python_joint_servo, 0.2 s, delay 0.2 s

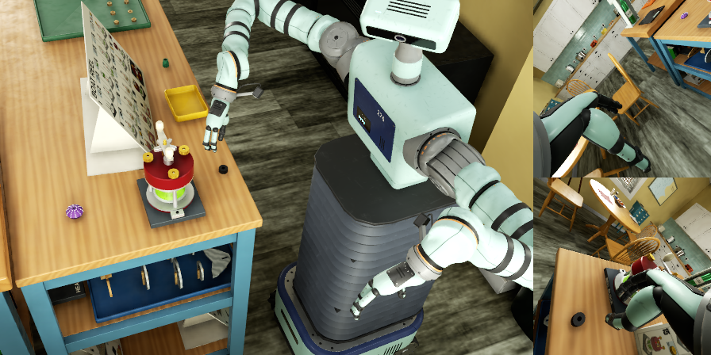R joints 63 82 -54 131 86 -60 47, 442 -180 111, 2 3 -100, 76 65 3, 32, tips 13 17 104, 20 62 106, 6 61 105. L joints -26 83 64 123 120 -99 53, 356 448 249, 0 0 -100, -100 0 0, 81, tips 13 10 103, 18 -89 104, 3 -90 105. Torso joints 217. Base. Camera 841 877 1188, -32 -61 -73, -92 39 8
right.servo_j([1.103, 1.424, -0.940, 2.288, 1.509, -1.051, 0.813])
right.gripper.move(0.032)
right.move_thumb(0.013, 0.017, 0.104)
right.move_index(0.020, 0.062, 0.106)
right.move_middle(0.006, 0.061, 0.105)
left.servo_j([-0.461, 1.454, 1.114, 2.145, 2.101, -1.722, 0.916])
left.gripper.move(0.081)
left.move_thumb(0.013, 0.010, 0.103)
left.move_index(0.018, -0.089, 0.104)
left.move_middle(0.003, -0.090, 0.105)
torso.move(0.217)
base.move(0.000, 0.000, 0.000)

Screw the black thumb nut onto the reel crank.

right.servo_j([0.992, 1.380, -0.987, 2.265, 1.476, -0.948, 0.547])
right.gripper.move(0.031)
